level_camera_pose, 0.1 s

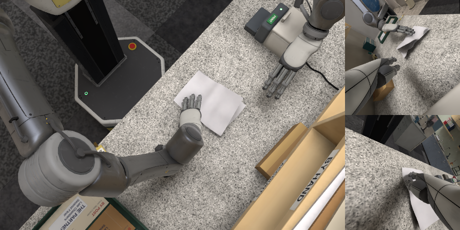R 64 943 170, 26 95 -14, -3 16 99, 39, tips 30 105 101, 29 155 105, 5 165 110, -19 156 105. L 371 845 347, 32 94 -9, 69 -16 71, 39, tips 31 -105 101, 29 -155 105, 4 -165 110, -19 -156 105. Camera 953, -1 97 23, 100 1 0
R516736293526595486497516599039t500500500i500500500m500500500r500500500 L593711337532594491569484571039t500500500i500500500m500500500r500500500

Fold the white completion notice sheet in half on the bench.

R516735293526595485497516599039 Lt500501500
